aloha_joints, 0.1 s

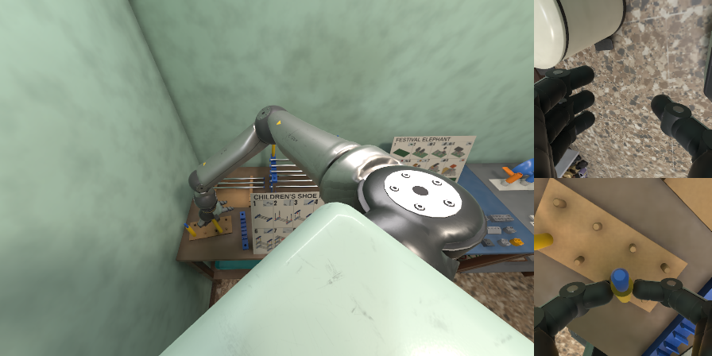R joints 79 20 -120 86 -49 -18 -120, 539 -100 867, 19 3 -98, 9 -100 -1, 14, tips 0 -17 129, 23 93 137, 0 15 130, -23 95 135. L joints -8 11 -123 24 -12 -21 -108, -193 316 524, -32 25 -91, 50 -77 -39, 50, tips 0 34 145, 23 -33 147, 0 -33 147, -23 -33 147. Torso joints 896. Base. Head -41 52. Camera 110 -49 1617, 46 -41 -78, -66 -75 0
[-0.137, 0.199, -2.143, 0.424, -0.213, -0.361, -1.888, 0.40, 0.000, 0.034, 0.145, 0.023, -0.033, 0.147, 0.000, -0.033, 0.147, -0.023, -0.033, 0.147, 1.383, 0.348, -2.093, 1.502, -0.863, -0.305, -2.101, 0.11, 0.000, -0.017, 0.129, 0.023, 0.093, 0.137, 0.000, 0.015, 0.130, -0.023, 0.095, 0.135, 0.896, 0.000, 0.000, 0.000, -0.722, 0.901]

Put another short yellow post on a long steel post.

[-0.136, 0.199, -2.143, 0.425, -0.213, -0.361, -1.888, 0.40, 0.000, 0.035, 0.145, 0.023, -0.033, 0.147, 0.000, -0.033, 0.147, -0.023, -0.033, 0.147, 1.399, 0.379, -2.088, 1.591, -0.889, -0.339, -2.059, 0.09, 0.000, -0.015, 0.128, 0.023, 0.099, 0.132, 0.000, 0.013, 0.130, -0.023, 0.096, 0.134, 0.896, 0.000, 0.000, 0.000, -0.721, 0.900]
